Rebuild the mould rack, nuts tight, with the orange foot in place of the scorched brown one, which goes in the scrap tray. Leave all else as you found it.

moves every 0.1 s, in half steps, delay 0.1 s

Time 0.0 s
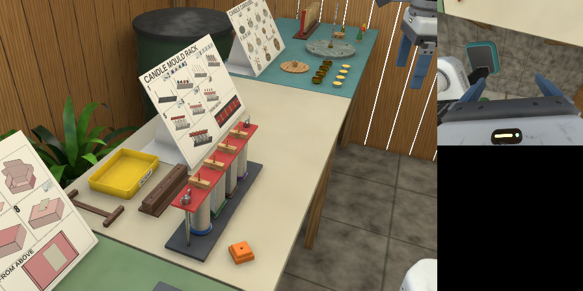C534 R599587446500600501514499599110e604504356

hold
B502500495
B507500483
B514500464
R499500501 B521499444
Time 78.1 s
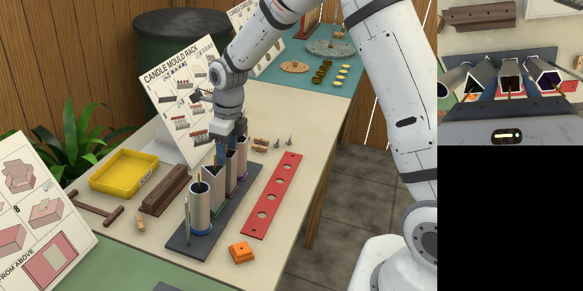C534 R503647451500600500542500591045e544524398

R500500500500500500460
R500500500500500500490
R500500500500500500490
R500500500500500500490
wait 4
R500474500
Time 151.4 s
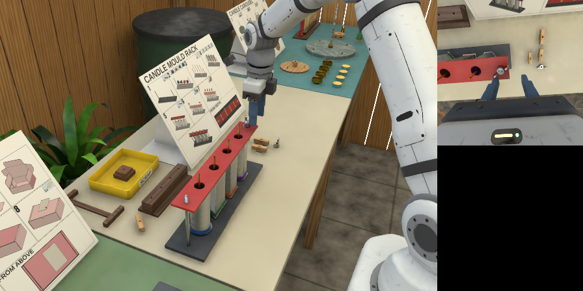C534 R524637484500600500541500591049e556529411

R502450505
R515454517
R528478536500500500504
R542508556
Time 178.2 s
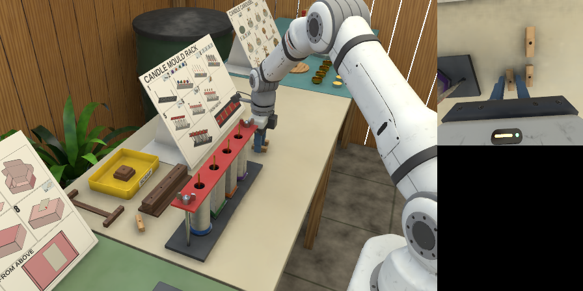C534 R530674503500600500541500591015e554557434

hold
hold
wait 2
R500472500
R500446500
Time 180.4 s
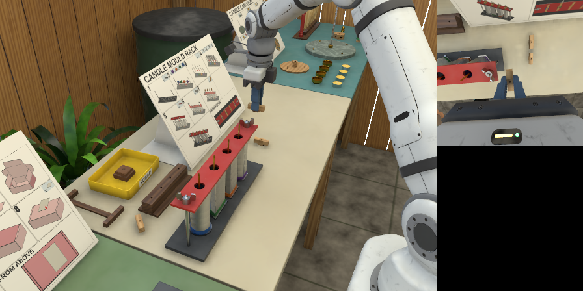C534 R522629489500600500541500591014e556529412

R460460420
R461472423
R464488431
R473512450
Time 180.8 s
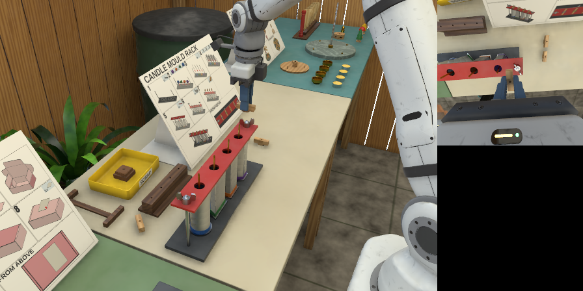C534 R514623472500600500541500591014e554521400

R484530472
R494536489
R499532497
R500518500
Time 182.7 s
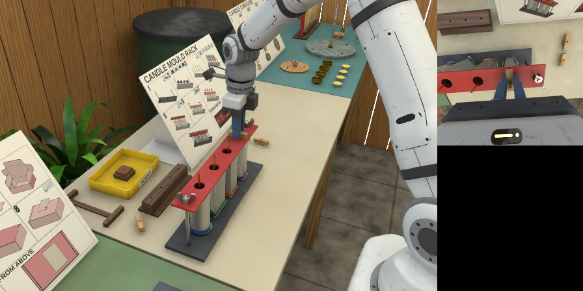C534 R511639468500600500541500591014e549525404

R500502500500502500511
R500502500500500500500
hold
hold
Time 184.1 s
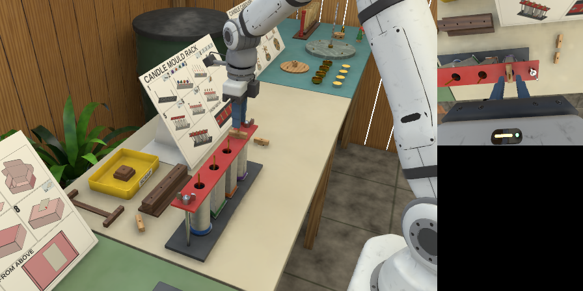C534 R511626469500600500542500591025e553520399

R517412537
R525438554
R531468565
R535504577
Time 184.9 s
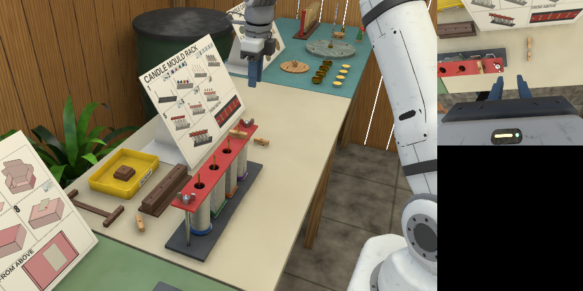C534 R524616495500600500541500591030e557531415

R527578559
R523586549
R520592541
R515596532
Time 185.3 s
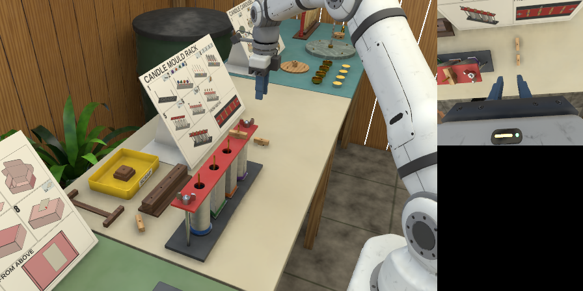C534 R530634507500600500541500591030e557544427

R512598524
R508598518
R506596511
R504582506
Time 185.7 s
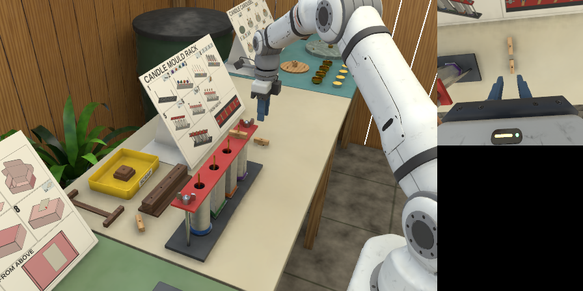C534 R532656512500600500542500591030e557556434

R501562503
R500532500
R500510500
hold
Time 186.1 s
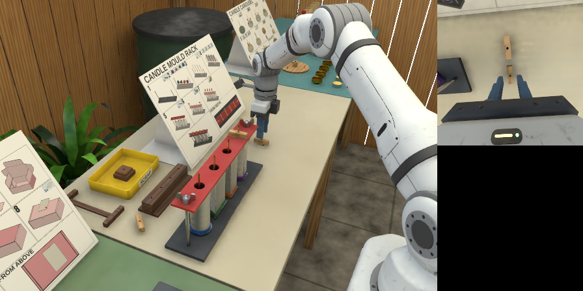C534 R532667513500600500542500591030e556561436

hold
R500514500
R500526500
R500530500
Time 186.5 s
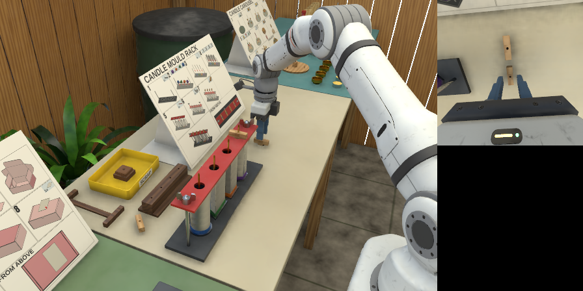C534 R532670513500600500542500591030e556563437

R500524500
R500516500
R502508501
hold
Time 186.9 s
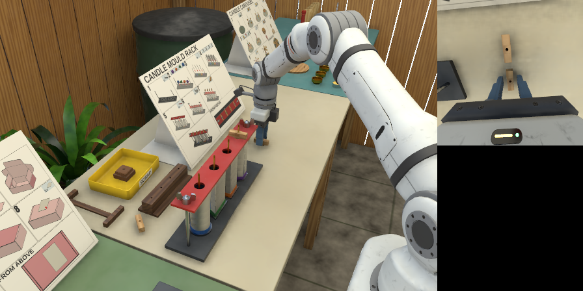C534 R533674513500600500542500591030e556565438

R501500498
R498500499500500500470
hold
R500500500
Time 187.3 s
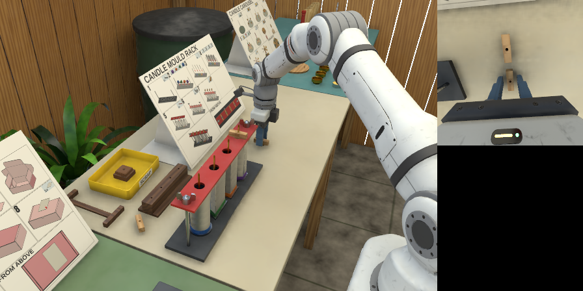C534 R532674513500600500542500591027e556565438

hold
hold
hold
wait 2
R500472500
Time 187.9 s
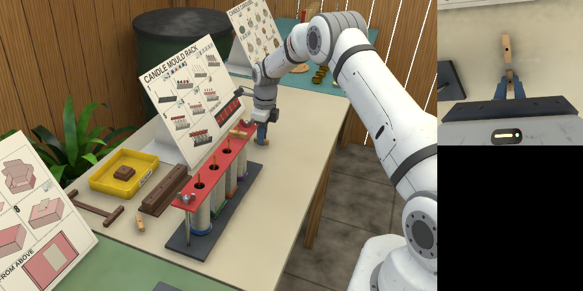C534 R533674513500600500542500591014e556565438

R500446500
R500440500
R500452500
R500472500
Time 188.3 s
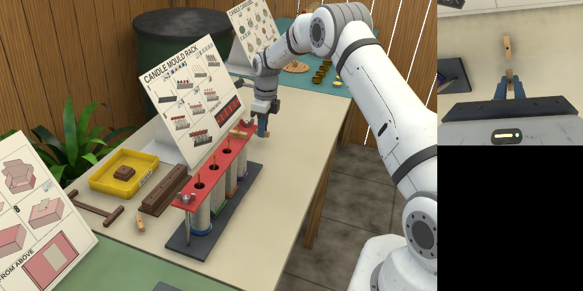C534 R533664513500600500542500591014e557559435

hold
hold
hold
hold
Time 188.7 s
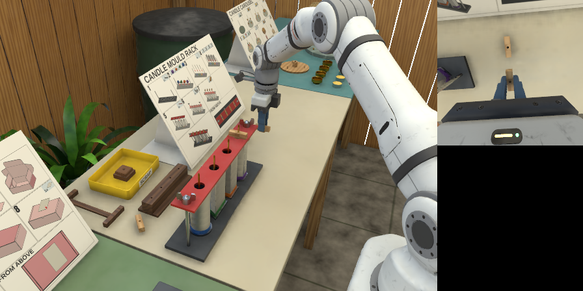C534 R532661513500600500542500591014e557558435

R499470497
R497438492
R493416480
R486412466
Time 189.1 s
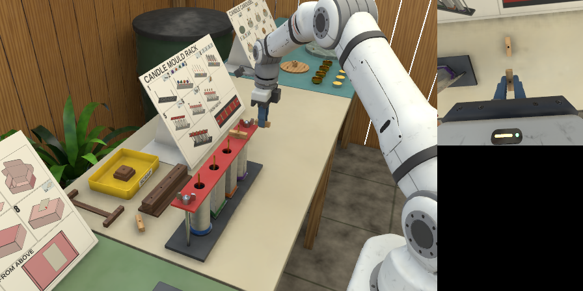C534 R532653512500600500542500591014e557551431

R478416454
R473424441
R469436429
R466446421
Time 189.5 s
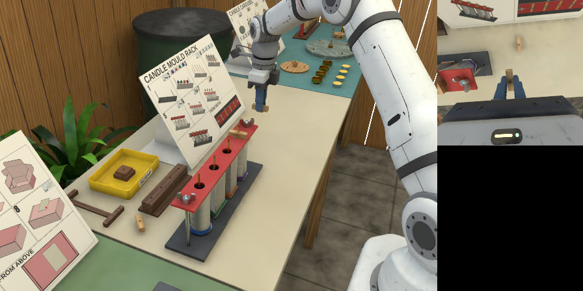C534 R527635501500600501542499591014e556536419

R461458417
R460466414
R461474412
R460478410
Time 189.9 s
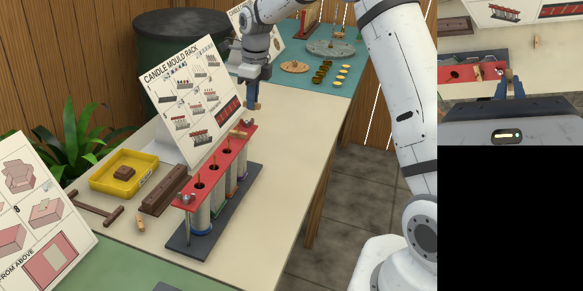C534 R519626482500600501542499591014e554524406

R459482407
R458486409
R461492412
R463498417
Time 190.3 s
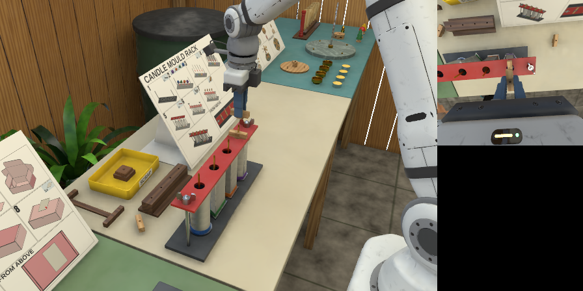C534 R509623462500600501542499591014e553517393

R472516436
R484532461
R494538484
R497532497
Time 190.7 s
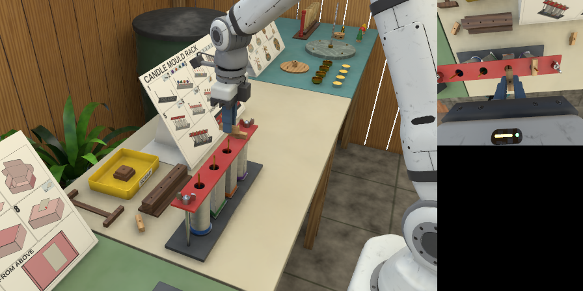C534 R504627451500600500542500591014e551516390

R500518500
R500506500
hold
hold
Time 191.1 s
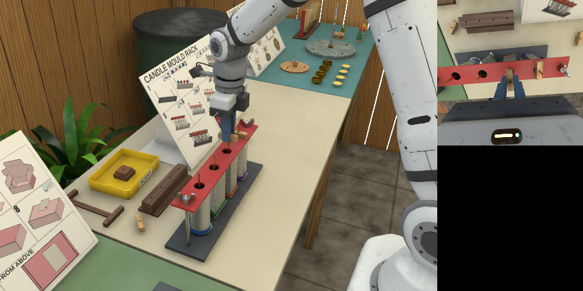C534 R504631450500600500542500591014e550517391

R497520501
R495540502
R495538502
R497524501
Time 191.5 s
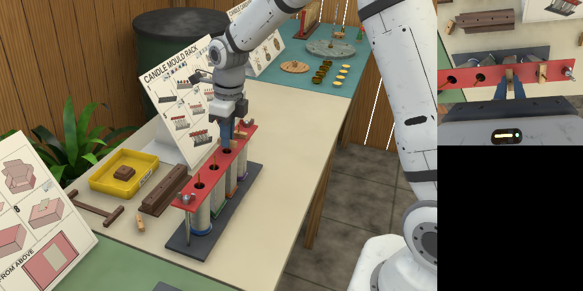C534 R503637451500600500542500591014e548520394

R500514500
R503514499
hold
R500502500
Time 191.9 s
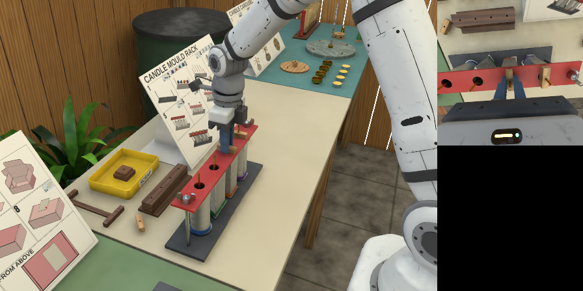C534 R503640451500600500542500591014e547521395

hold
hold
R500502500500500500514
R500502500500500500511
hold
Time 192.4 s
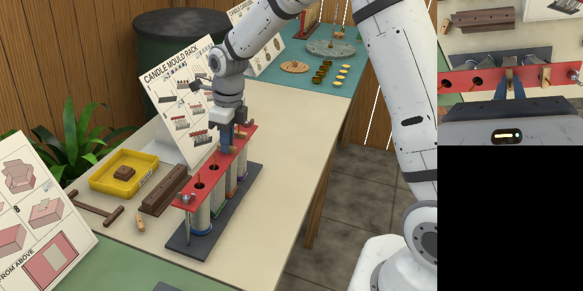C534 R503640451500600500542500591021e547521395

hold
hold
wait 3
R499466502
R500430504
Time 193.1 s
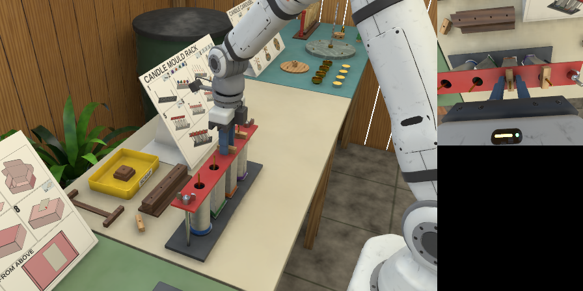C534 R503639451500600500542500591025e548520394

R502404510
R505396519500500500505
R508396534
R510404550
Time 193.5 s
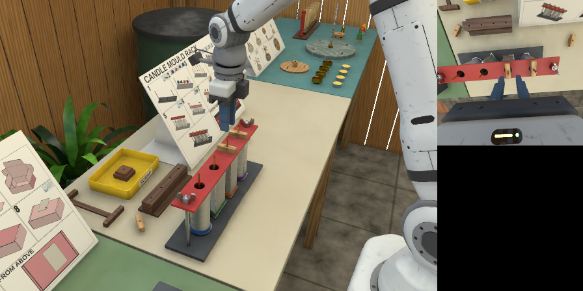C534 R504618454500600500541500591025e554515388

R514424571
R517448589
R520478602
R522502609
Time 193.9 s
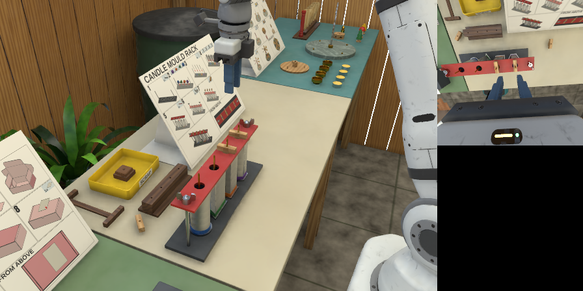C534 R507604467500600500541500591030e554517393

R522524609
R522538604
R520550597
R518562592
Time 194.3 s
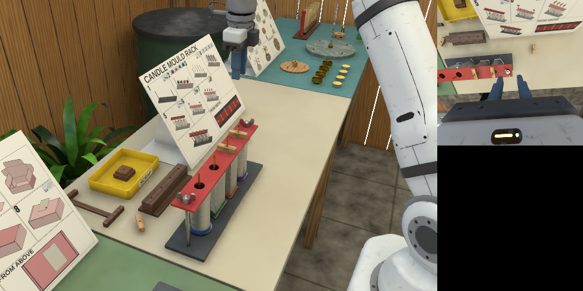C534 R512609493500600500541500591030e552532414

R517576583
R515586573
R511594561
R510600550
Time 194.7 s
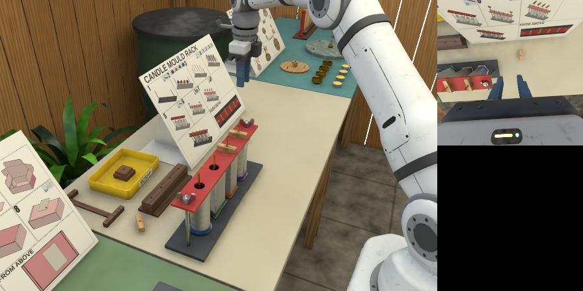C534 R516625510500600499541500591030e551549428

R508606538
R505610530
R502610520
R503608514
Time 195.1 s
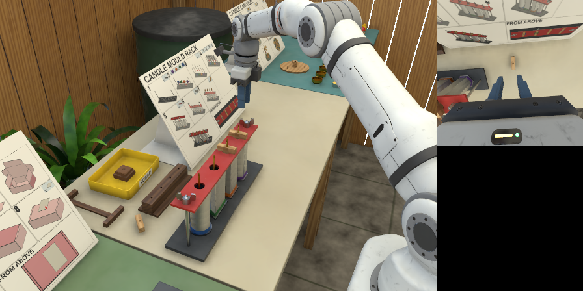C534 R517648518500600500541500591030e549565436

R503592508
R501570503
R500536500
R500512500
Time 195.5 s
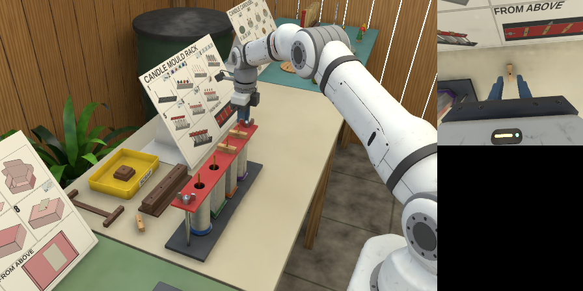C534 R518666520500600500541500591030e549574439

R500500500
hold
R500500500
R500512500
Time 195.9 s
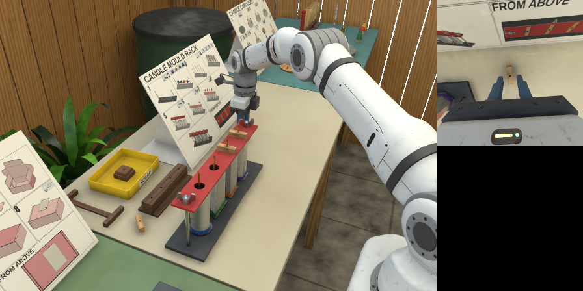C534 R518667520500600500541500591030e549574439

R500526500
R500530500
R500526500
R500516500
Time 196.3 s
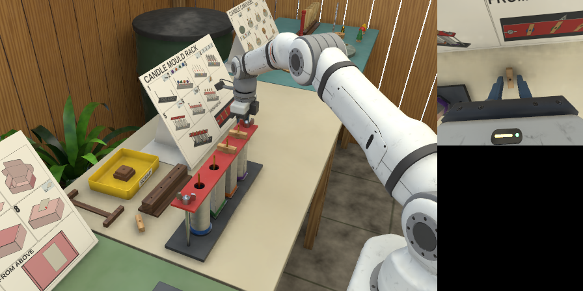C534 R518672520500600500541500591030e548577440

R500508500
hold
hold
R500500500500500500470
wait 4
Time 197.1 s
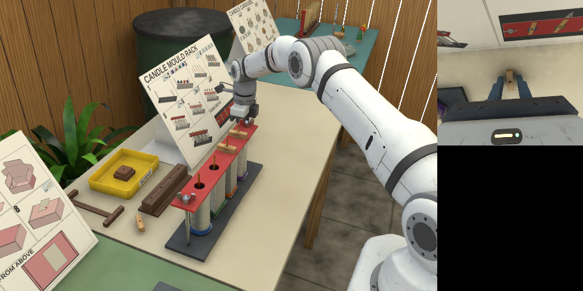C534 R518674520500600500542500591030e548578440

hold
hold
hold
hold
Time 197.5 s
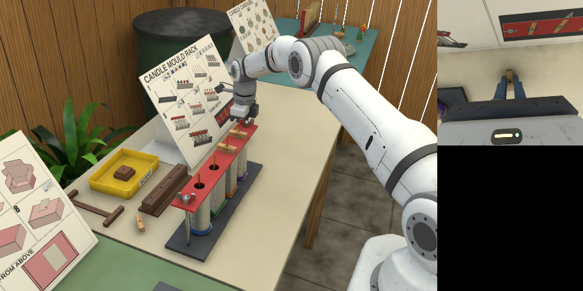C534 R518674520500600500542500591014e548578440

hold
R500474500
R500448500
R501438498
R501450498
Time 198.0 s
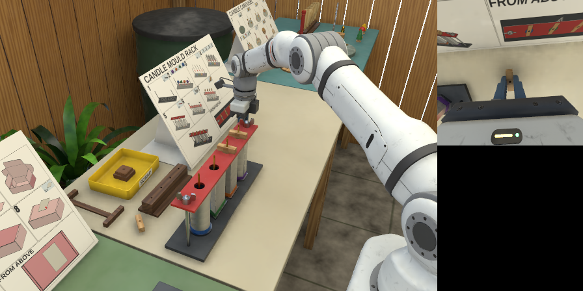C534 R518666520500600500541500591014e549572439

R500470500
hold
hold
hold
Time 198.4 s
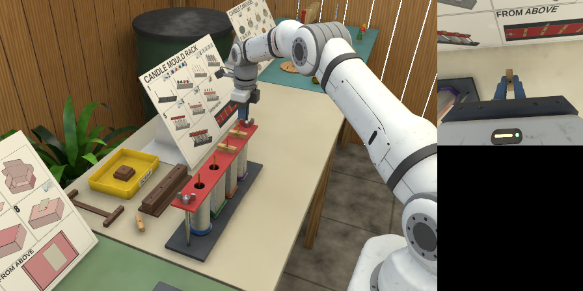C534 R518661520500600500541500591014e549570438

R501466498
R499432493
R494408478
R491406464
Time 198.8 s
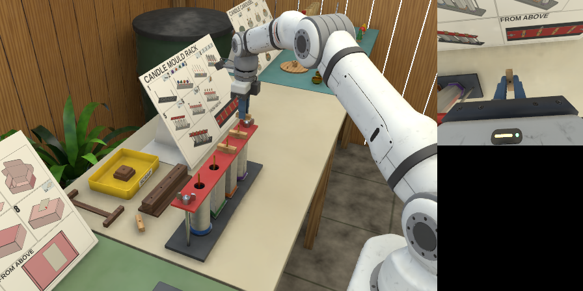C534 R517649517500600501542500591014e550562435

R486408444
R482420428
R479434415
R478448408
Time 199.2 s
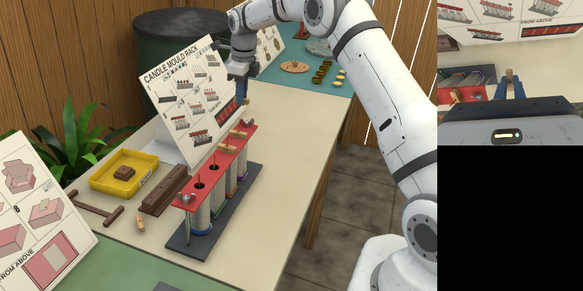C534 R514633505500600501541499591014e550547426

R475462403
R475472399
R474480396
R475486394
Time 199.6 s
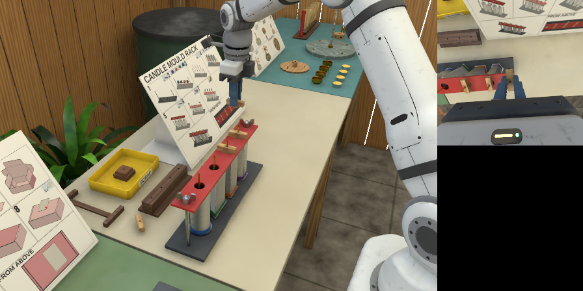C534 R508625481500600501542499591014e550527407

R475492394
R475498394
R473500393
R473500393
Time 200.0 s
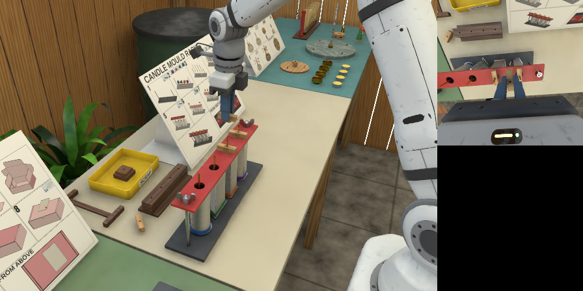C534 R502624458500600501542499591014e550518393

R475500394
R475502399
R479510420
R486520444
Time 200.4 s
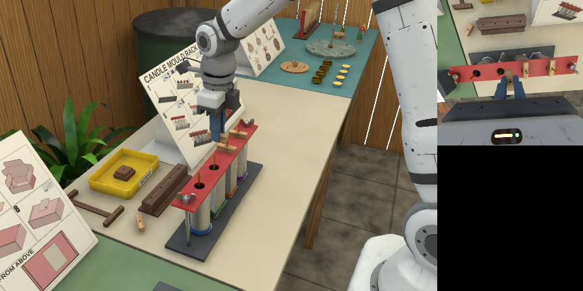C534 R497625437500600501542499591014e550513382

R494528474
R498530490
R500520500
hold
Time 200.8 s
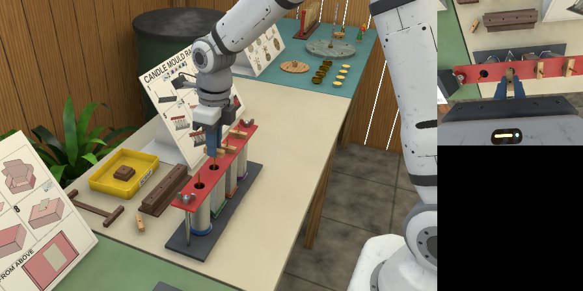C534 R496631433500600500542500591014e548514383

hold
R500500500
R500504500
R499522502
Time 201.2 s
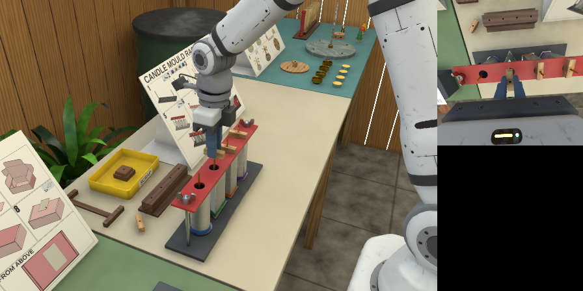C534 R496631433500600500542500591014e548514383

R497538503
R497536501
R500524500
R503516499
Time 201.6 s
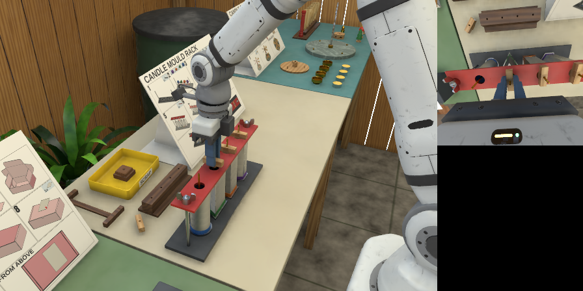C534 R495638434500600500542500591014e545517386

R500514500
hold
R500502500
hold
hold
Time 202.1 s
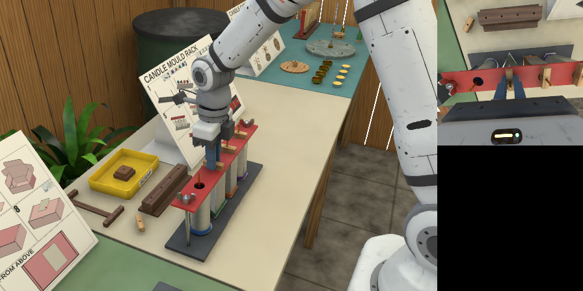C534 R495639434500600500542500591014e544517386

R500502500500500500515
R500502500500500500511
hold
hold
hold
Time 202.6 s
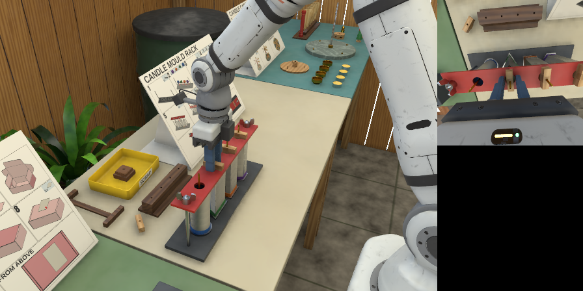C534 R495640434500600500542500591025e544518387

hold
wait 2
R498464499
R496428498500502500500
R487406495500508500500
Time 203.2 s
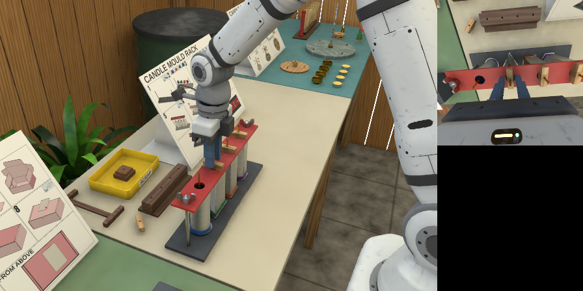C534 R495632433500600500542500591025e547515383

R473404491500514500505
R453422487500522500500
R437450480501532498500
R421492476499540497500
